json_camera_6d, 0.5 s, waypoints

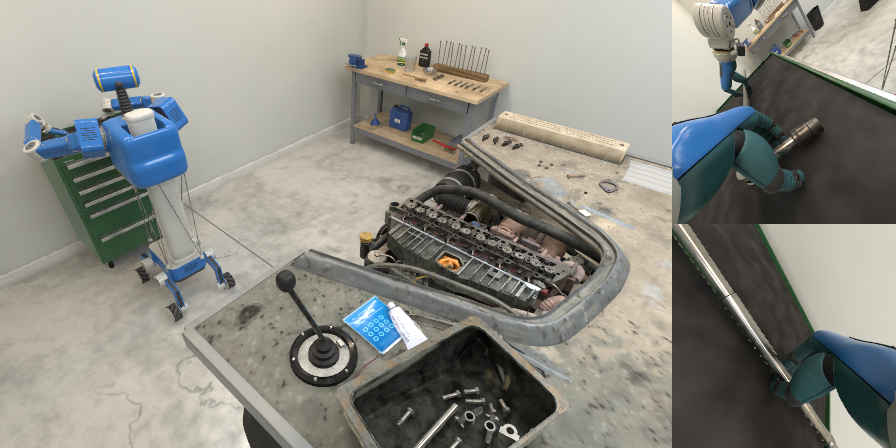R -1519 -670 2743, 19 62 76, -74 -41 53, 0, tips 16 37 123, 21 50 125, 7 49 124. L -1704 -493 2512, 0 79 61, -66 46 -59, 44, tips 15 -17 124, 21 -77 126, 4 -76 125. Base. Camera 1137, 0 -79 -61
{"right": {"position": [-1.519, -0.670, 2.743], "rotation": [-0.640, 0.665, -0.386, -0.744, -0.411, 0.526], "gripper": 0.000, "thumb": [0.016, 0.037, 0.123], "index": [0.021, 0.050, 0.125], "middle": [0.007, 0.049, 0.124]}, "left": {"position": [-1.704, -0.493, 2.512], "rotation": [0.749, 0.402, -0.526, -0.662, 0.460, -0.592], "gripper": 0.044, "thumb": [0.015, -0.017, 0.124], "index": [0.021, -0.077, 0.126], "middle": [0.004, -0.076, 0.125]}, "base": [0.000, 0.000, 0.000]}

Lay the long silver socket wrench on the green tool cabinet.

{"right": {"position": [-1.518, -0.670, 2.743], "rotation": [-0.637, 0.668, -0.384, -0.745, -0.408, 0.527], "gripper": 0.044, "thumb": [0.015, 0.017, 0.124], "index": [0.021, 0.075, 0.124], "middle": [0.006, 0.073, 0.124]}, "left": {"position": [-1.705, -0.494, 2.512], "rotation": [0.750, 0.402, -0.526, -0.662, 0.460, -0.592], "gripper": 0.045, "thumb": [0.015, -0.017, 0.124], "index": [0.021, -0.077, 0.125], "middle": [0.004, -0.076, 0.125]}, "base": [0.000, 0.000, 0.000]}
